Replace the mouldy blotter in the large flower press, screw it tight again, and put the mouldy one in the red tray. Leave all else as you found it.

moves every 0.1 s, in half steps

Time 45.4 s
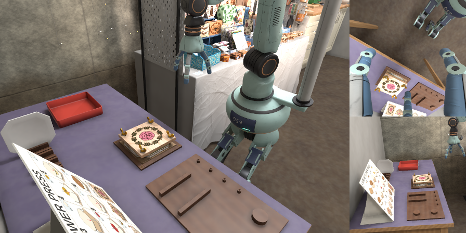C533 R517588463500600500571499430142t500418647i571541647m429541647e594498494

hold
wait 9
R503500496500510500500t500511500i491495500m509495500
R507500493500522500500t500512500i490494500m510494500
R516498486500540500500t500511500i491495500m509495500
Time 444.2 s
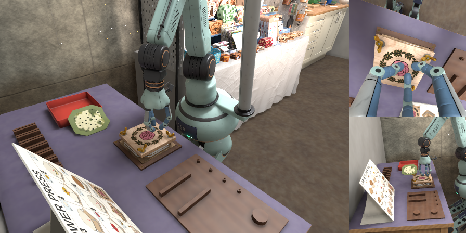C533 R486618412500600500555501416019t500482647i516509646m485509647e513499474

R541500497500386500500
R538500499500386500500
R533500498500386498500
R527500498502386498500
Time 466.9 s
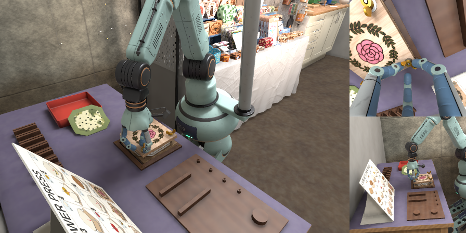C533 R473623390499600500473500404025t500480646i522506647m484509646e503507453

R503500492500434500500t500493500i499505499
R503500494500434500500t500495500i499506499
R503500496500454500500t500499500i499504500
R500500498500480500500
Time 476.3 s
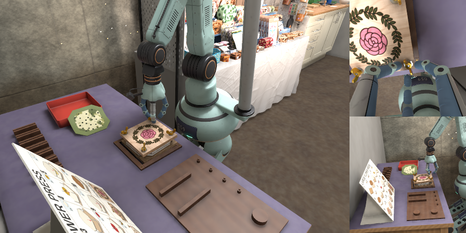C533 R481623434500600500500500600033t500476645i523513647m479512646e520497482

R500500500t500495502i501501501
Ri497499500
hold
Rt500498502
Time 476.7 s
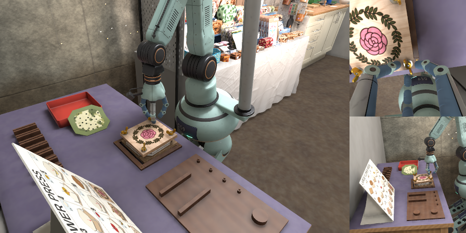C533 R481622435500600500500500600034t500474646i522512647m479512646e520497482

Rt500493501i503502499m496502500
Rt500491501m494503500
Rt500490501i504503500m495503500
Rt500493501
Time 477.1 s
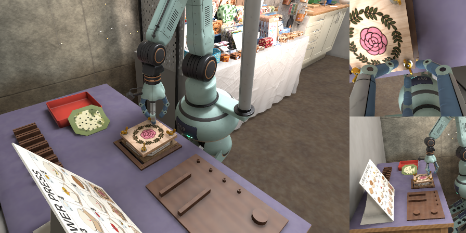C533 R481622434500600500500500600044t500468647i525515646m474515646e520497482

Rt500495501
hold
Rt500497501
Rt500498500
Rt500499500
hold
R500498500t500500501
R500492500502500502500t500501501
R500482500t500502500
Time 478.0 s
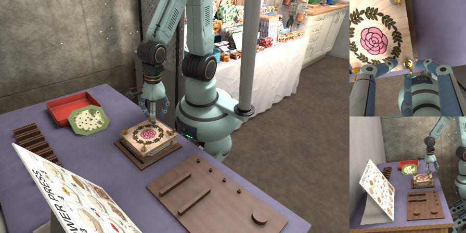C533 R481621434499600500500500600046t500467648i526515647m474515646e520497483

R500474500t500499499i504502500m497502500
R499468496500498500500t500486499i514508500m486508500
R498464488500494500500t500474499i524513500m476514500
R498472486502478500500t500476500i522513500m478513500
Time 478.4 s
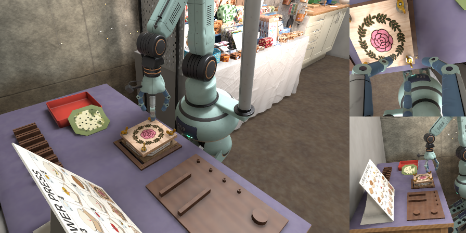C533 R481614433499600500495500600081t500450647i541524647m458524647e523497487

R500486486506458501500
R502496482508434501500
R505500478510414503500
R505502474509398505500
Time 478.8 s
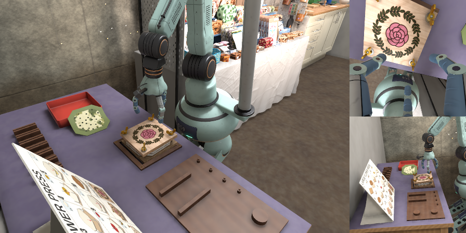C533 R482613429495600505444493583103t500441647i551530647m449530647e521497485

R505502474509390507500
R507500475507386509500
R507500475505386511500
R507502477502388512500
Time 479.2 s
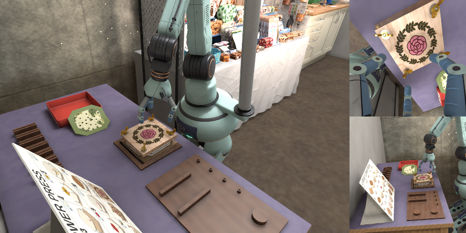C533 R483613423484599502402484513103t500441647i551530647m449530647e519497485

R507502477500386512500
R505500478499398510500
R504500482497414508500
R504502488497438506500
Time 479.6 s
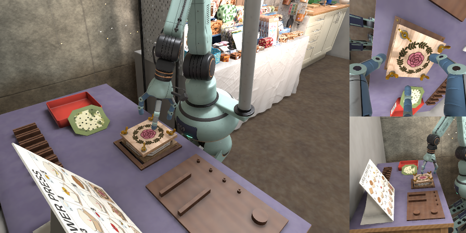C533 R484614419481597487419477447103t500441647i551530647m449530647e521497489

R501500492497462504500
R501500496498482502500
hold
R500500500500498500500
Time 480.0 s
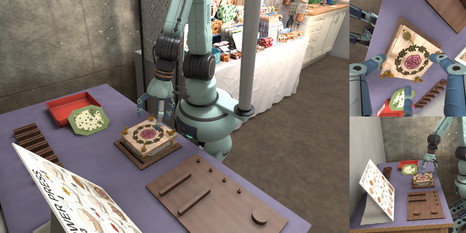C533 R484614418481597484426475437103t500441647i551530647m449530647e521497490

hold
hold
R500512500500502500500
R500524500
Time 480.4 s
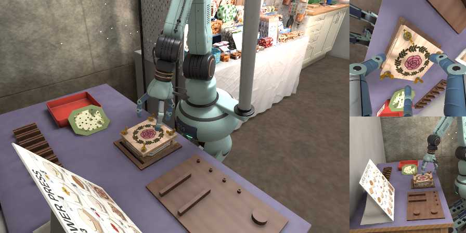C533 R484615418481597484426475437103t500441647i551530647m449530647e521497490

R500534500
R500536500
R498532498502500498500
R495524495
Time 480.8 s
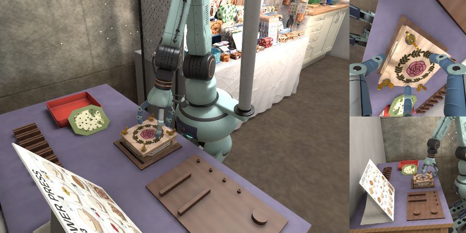C533 R484622417482597485426476437103t500441647i551530647m449530647e518497483

R495512495500500500500
hold
R502500502
hold
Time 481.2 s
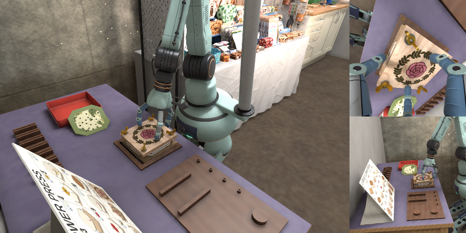C533 R483623417482597485426476437103t500441647i551530647m449530647e517498481

hold
R496498497
R495498495
R495500495
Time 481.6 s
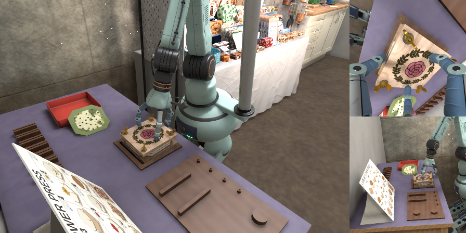C533 R483623417482597485426476437103t500441647i551530647m449530647e517498481

R495500495
R495500495
R495500495
R495500495
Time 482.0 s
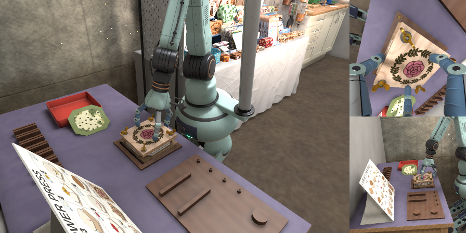C533 R482623416482597485426476437105t500438647i551530647m449530647e517498480

R495500495
R495500495t500504500
R495500495
Rt500504500
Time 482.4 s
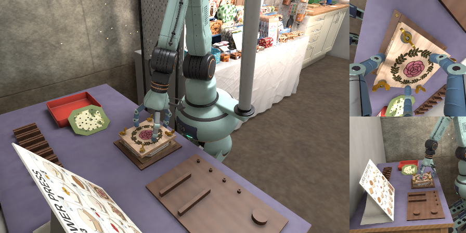C533 R481623415482597485426476437104t500439646i551530647m449530647e516498479

Rt500504500
R498500500
hold
Rt500504500
Rt500505500
hold
R504498503
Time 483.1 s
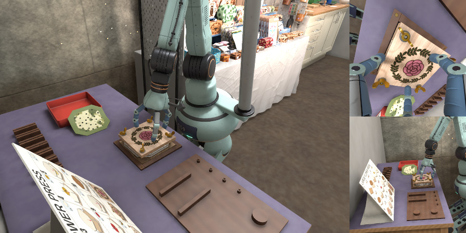C533 R481623415482597485426476437104t500439646i551530647m449530647e516498479

R505496505t500505500
R507488505
R505480505t500501501i496497500m505497500
R504472503t500498501i491494500m510494500
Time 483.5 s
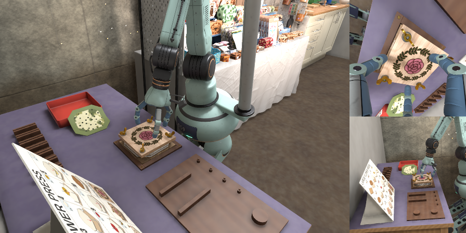C533 R482620416482597484426476437099t500443647i550529647m451529647e518498482

R502470502500498500500t500497500i490494500m510494500
R501468508500492498500i490494500m510494500
R498468518504484497500i490494500m510494500
R490480529509466493500i490494500m510494500
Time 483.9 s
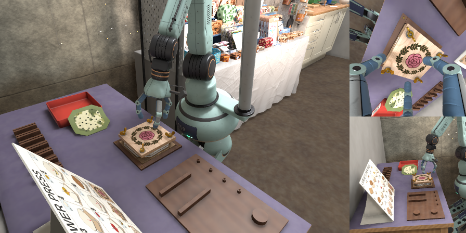C533 R482613419485598485432479430081t500440647i538522647m463522647e521497489

R481496538516448488500i489494500m510494500
R476504545520438489500i489494500m510494500
R476506545521436491500i489494500m511494500
R481510540519444492500i489493500m511494500
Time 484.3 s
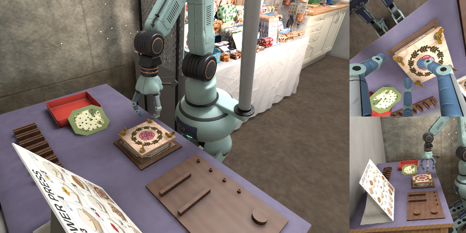C533 R477614428498600494468494406063t500440646i525515647m475515647e522497486

R486516530515454496500i489493500m511494500
R492520517510472499500t500509500i495497498m504497498
R497518506t500521499i485492492m515491492
R500512502t500512500i497499500m503498500
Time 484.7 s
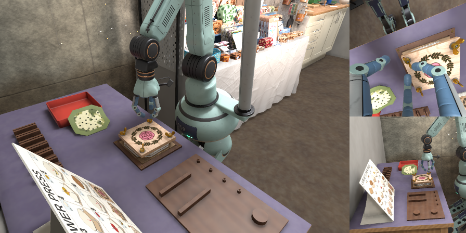C533 R476618432500600500484500401035t500454646i513508643m487508643e519497482

R500504500500500500500t500512500
Rt500512501
Rt500512500
Rt500512500
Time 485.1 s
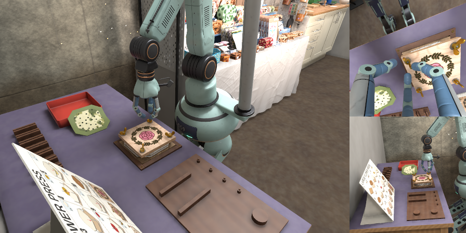C533 R476618432500600500484500401030t500467647i515509647m485509647e519497481

Rt500513500
Rt500512500
Rt500505498i494497497m506497497
Rt500514493i481489488m519489488
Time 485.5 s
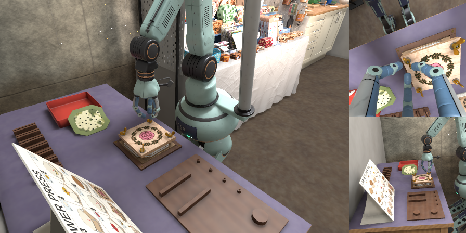C533 R476618432500600500484500401018t500479646i513508646m487507645e519497481

Rt500502500i500499500m501500500
Rt500509497i493496496m507496496
Rt500513495i486493491m514493491
Rt500498502i507505503m492504503
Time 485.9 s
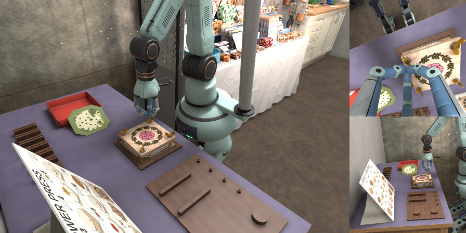C533 R476618432500600500484500401000t500490642i506502641m494502641e519497481

hold
hold
Rm495504503
Ri502501501
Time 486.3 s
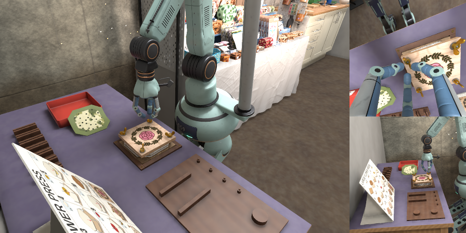C533 R476618432500600500484500401020t500482646i515509646m484509647e519497481

hold
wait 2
R498512500
R498522500
R498524500
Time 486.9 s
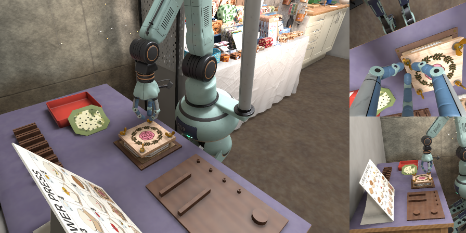C533 R476620432500600500484500401020t500482646i516509647m484509647e518498480

R498520502500502500500
hold
R500502500
hold
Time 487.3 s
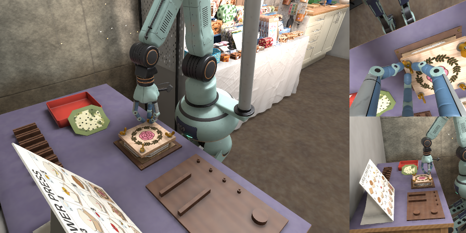C533 R475623432500600500483500401020t500482646i516509647m484509647e516498478

hold
R500502502500534500500
R499504504500566500500
R499502504500558500500
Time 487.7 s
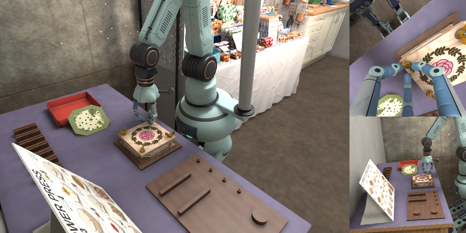C533 R475623432500600500455500410020t500482646i516509647m484509647e516498478

R499500504500536500500
R499500504500526500500
R500500502500524500500
R500500502500524500500
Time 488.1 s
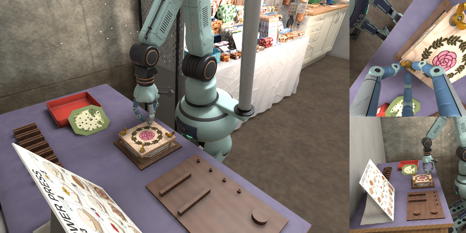C533 R475623433500600500438500421021t500482646i517509647m484509647e516498478

R500500502500526500500
R499500504500530500500i497500499
R499500504500532500500t500500501
R500500502500536500500
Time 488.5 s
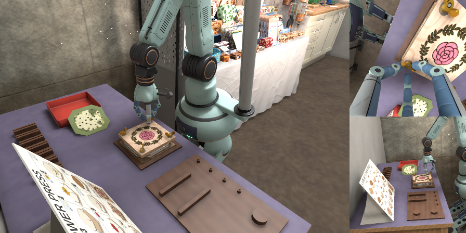C533 R475623434500600500422500437021t500482647i517509647m484509647e517498478

R502500502500540500500i496500499
R501500504500544500500
R501500504500544500500i496500499
R504502503500546500500
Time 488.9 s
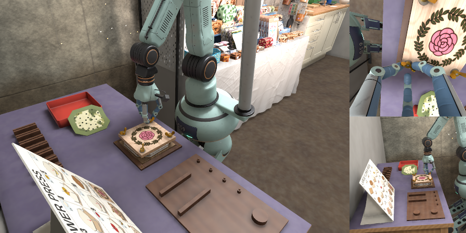C533 R476623434500600500406500466021t500482647i517509647m484509647e517498479

R504502503500546500500i495500499
R504500503500548500500t500500499
R504500503500546500500i496500499
R504500503500546500500
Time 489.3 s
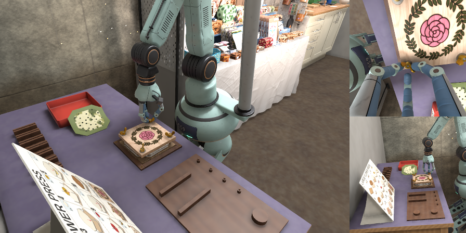C533 R476623435500600500400500500020t500482646i516509647m484509647e517498479

R504500503500546500500
R504500503500546502500
R504500503500546502500i497500498
R504500501500546500500
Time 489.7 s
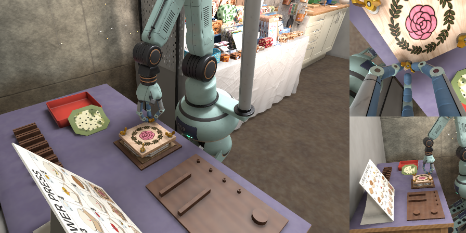C533 R477623435500600500406500534020t500482646i515509647m484509647e518498480

R504500501500546500500
R504500501500546500500
R504500501498546500500
R502500500498546500500
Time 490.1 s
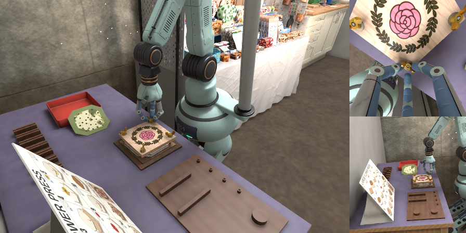C533 R478624435500600500423500564020t500482646i515509646m484509647e518498480

R502498498500548500500
R504498499500548500500
R504500499500546500500
R504500499500546500500i497499500
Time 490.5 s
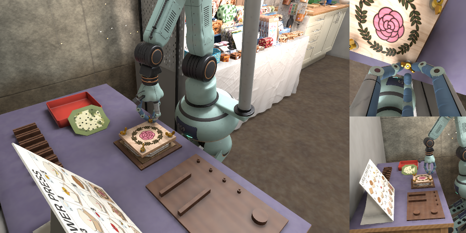C533 R479624435500600500450500587020t500482646i515509646m484509647e519498481

R503500496500546500500
R503500496500546500500
R503500496500546500500i498499499
R503500496500546500500
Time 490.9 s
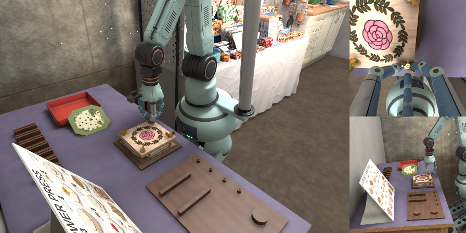C533 R479623434500600500482500598020t500482646i515509647m484509647e518498480

R503500496500548500500
R503500496500548500500t500501501
R503500496500546500500
R501500496500546500500
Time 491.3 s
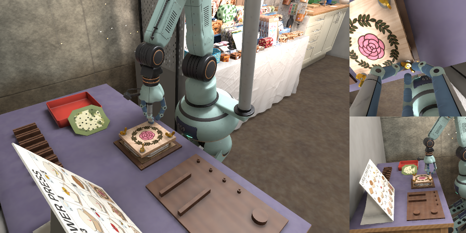C533 R480623433500600500518500598020t500482647i516509647m484509647e518498480

R501500496500544500500
R500500498500528500500i498499499
Rt500500499
hold
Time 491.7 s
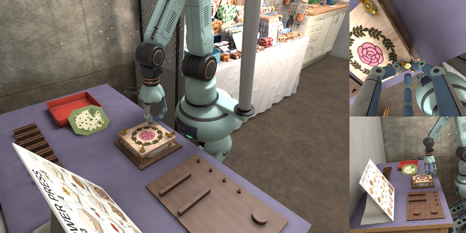C533 R480623433500600500534500594020t500482647i516509647m484509647e518498480

hold
R500500500500498500500t500502500m502499500
R500500500500492500500t500503499i497498499m504498499
R500500502500486500500m503498498
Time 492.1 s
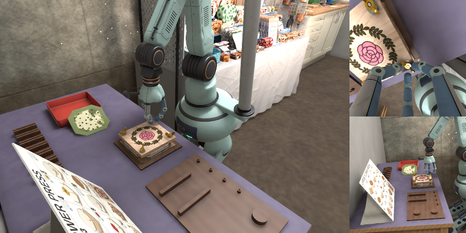C533 R480623433500600500530500595017t500483647i515509646m486508647e518498480

R500500502500478500500t500503499m503498499
R500500502500470500500
R499500504500464500500t500499500i499500500m499501500
R499500504500464500500t500496500i503502500m495503500
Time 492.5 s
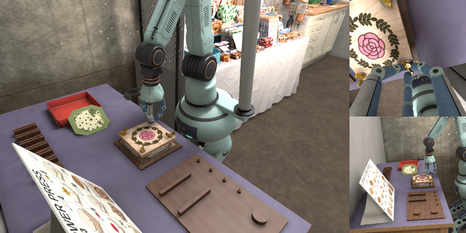C533 R480623433500600500507500600015t500484646i514508646m488507646e518498480

R497500504500464500500t500492501i507504501m491505501
R497500504500464500500t500493500
R500500502500478500500
R500500500
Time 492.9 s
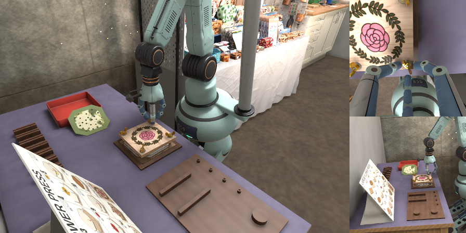C533 R480623434500600500487500599031t500476646i520512647m480512647e518498481

hold
R500500500500500500500
R500498500500492500500
R500490500500456500500
R500480500500418500500t500504501i495497500m505497500
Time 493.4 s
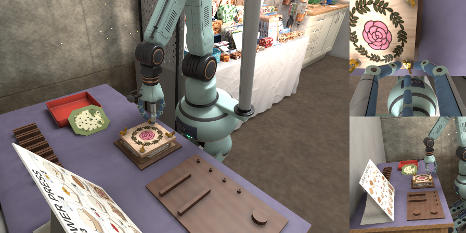C533 R479623434500600500474500596032t500476646i521512647m479512647e519497481

R500474500500400500500
R500476500500396500500t500505500
R498486500500394500500t500504498i494497498m505497498
R498496500502394498500t500502500i499499500m501499500
